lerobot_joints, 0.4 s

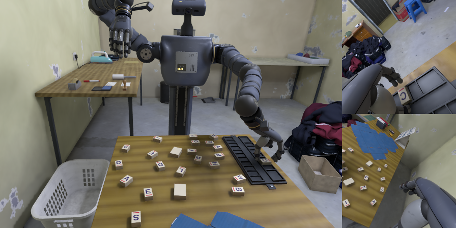R joints -7 132 30 113 111 -60 43, 479 -274 367, 0 0 -100, 100 0 0, 96, tips 15 -12 123, 21 106 124, 4 106 125, -13 107 122, -28 104 102. L joints 82 9 -92 34 56 -99 118, 690 248 35, 0 0 -100, 5 -100 0, 49, tips 15 -14 124, 23 -78 125, 6 -79 126, -10 -41 60, -22 -41 54. Torso joints 648. Base. Camera 1342 -136 465, -93 4 -38, 4 100 3
{"right_j1.pos": -7.4, "right_j2.pos": 132.2, "right_j3.pos": 30.2, "right_j4.pos": 112.6, "right_j5.pos": 111.2, "right_j6.pos": -60.2, "right_j7.pos": 43.4, "right_grip.pos": 100, "right_thumb_x.pos": 14.9, "right_thumb_y.pos": -12.0, "right_thumb_z.pos": 123.1, "right_index_x.pos": 21.1, "right_index_y.pos": 105.6, "right_index_z.pos": 124.2, "right_middle_x.pos": 3.9, "right_middle_y.pos": 106.3, "right_middle_z.pos": 125.3, "right_ring_x.pos": -12.6, "right_ring_y.pos": 106.7, "right_ring_z.pos": 121.6, "right_little_x.pos": -28.2, "right_little_y.pos": 104.4, "right_little_z.pos": 102.2, "left_j1.pos": 81.6, "left_j2.pos": 9.0, "left_j3.pos": -92.3, "left_j4.pos": 34.1, "left_j5.pos": 55.9, "left_j6.pos": -99.1, "left_j7.pos": 118.1, "left_grip.pos": 51, "left_thumb_x.pos": 14.8, "left_thumb_y.pos": -14.1, "left_thumb_z.pos": 124.4, "left_index_x.pos": 23.4, "left_index_y.pos": -77.8, "left_index_z.pos": 125.3, "left_middle_x.pos": 6.3, "left_middle_y.pos": -78.9, "left_middle_z.pos": 125.7, "left_ring_x.pos": -10.2, "left_ring_y.pos": -41.1, "left_ring_z.pos": 59.8, "left_little_x.pos": -22.0, "left_little_y.pos": -41.1, "left_little_z.pos": 53.9, "t1.pos": 647.6, "forward.pos": 0.0, "left.pos": 0.0, "turn_left.pos": 0.0}

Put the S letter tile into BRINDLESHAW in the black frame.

{"right_j1.pos": -7.4, "right_j2.pos": 132.1, "right_j3.pos": 30.1, "right_j4.pos": 112.8, "right_j5.pos": 111.0, "right_j6.pos": -60.0, "right_j7.pos": 43.6, "right_grip.pos": 100, "right_thumb_x.pos": 14.9, "right_thumb_y.pos": -12.0, "right_thumb_z.pos": 123.1, "right_index_x.pos": 21.1, "right_index_y.pos": 105.6, "right_index_z.pos": 124.3, "right_middle_x.pos": 3.9, "right_middle_y.pos": 106.3, "right_middle_z.pos": 125.3, "right_ring_x.pos": -12.6, "right_ring_y.pos": 106.7, "right_ring_z.pos": 121.6, "right_little_x.pos": -28.2, "right_little_y.pos": 104.3, "right_little_z.pos": 102.2, "left_j1.pos": 84.2, "left_j2.pos": 10.0, "left_j3.pos": -94.1, "left_j4.pos": 36.2, "left_j5.pos": 58.5, "left_j6.pos": -100.6, "left_j7.pos": 118.3, "left_grip.pos": 56, "left_thumb_x.pos": 14.9, "left_thumb_y.pos": -12.3, "left_thumb_z.pos": 124.3, "left_index_x.pos": 23.4, "left_index_y.pos": -80.9, "left_index_z.pos": 125.2, "left_middle_x.pos": 6.2, "left_middle_y.pos": -80.7, "left_middle_z.pos": 125.5, "left_ring_x.pos": -10.2, "left_ring_y.pos": -41.1, "left_ring_z.pos": 63.8, "left_little_x.pos": -20.9, "left_little_y.pos": -39.5, "left_little_z.pos": 59.0, "t1.pos": 648.9, "forward.pos": 0.0, "left.pos": 0.0, "turn_left.pos": 0.0}
